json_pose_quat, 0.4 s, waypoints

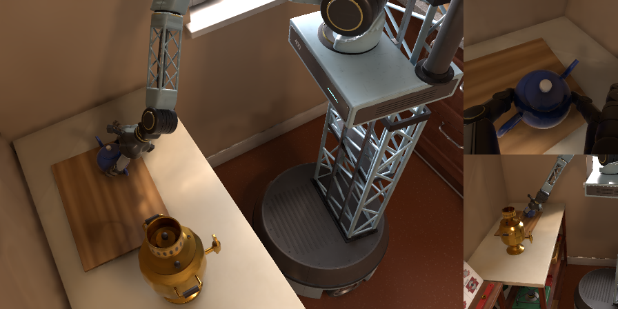R 759 -193 846, 63 -28 -73, -40 -92 1, 101, tips 0 -60 176, 30 125 157, 0 65 179, -30 124 157. Camera 646 802 2077, -17 -56 -81, -94 34 -4
{"arm": {"position": [0.759, -0.193, 0.846], "rotation": [0.080, 0.910, -0.189, 0.362], "gripper": 0.101, "thumb": [0.000, -0.060, 0.176], "index": [0.030, 0.125, 0.157], "middle": [0.000, 0.065, 0.179], "ring": [-0.030, 0.124, 0.157]}}

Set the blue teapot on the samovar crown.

{"arm": {"position": [0.699, -0.102, 0.950], "rotation": [0.092, 0.904, -0.214, 0.360], "gripper": 0.086, "thumb": [0.000, -0.039, 0.175], "index": [0.030, 0.125, 0.156], "middle": [0.000, 0.039, 0.180]}}
